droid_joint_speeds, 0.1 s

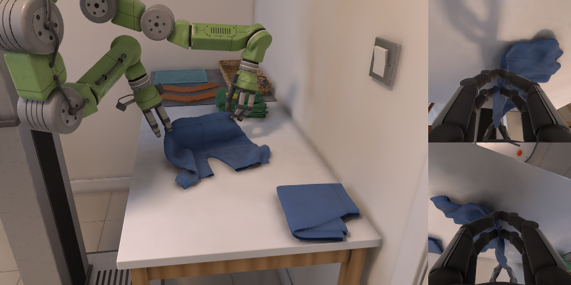R joints -65 -25 20 111 124 117 96, 270 39 877, 32 3 -95, -27 96 -6, 0, tips 19 -4 147, 18 5 147, -18 7 145, -18 -9 145. L joints -5 12 47 27 146 127 -111, 510 114 876, -28 -16 -95, 32 -95 6, 0, tips 19 4 147, 18 -5 147, -18 -9 145, -18 7 145. Torso joints 805. Base. Camera 308 -971 1336, 11 89 -45, 99 -12 -1

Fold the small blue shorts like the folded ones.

[-0.06, 0.19, -0.13, -0.22, 0.18, -0.21, 0.17, 1.00, 0.000, 0.000, 0.000, 0.000, 0.000, 0.000, 0.000, 0.000, 0.000, 0.000, 0.000, 0.000, 0.10, -0.01, -0.16, 0.03, 0.09, -0.19, 0.00, 1.00, 0.000, 0.000, 0.000, 0.000, 0.000, 0.000, 0.000, 0.000, 0.000, 0.000, 0.000, 0.000, 0.000, 0.000, 0.000, 0.00]
